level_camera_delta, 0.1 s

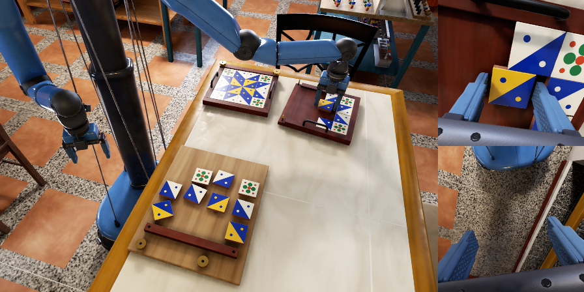R -418 771 649, 0 100 0, 98 0 21, 94. L 407 743 884, 0 100 0, 91 0 -41, 61. Base. Camera 1793, 0 74 67, 100 -1 0

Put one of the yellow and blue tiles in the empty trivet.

R500500500 L499496500497500493505 B500500500
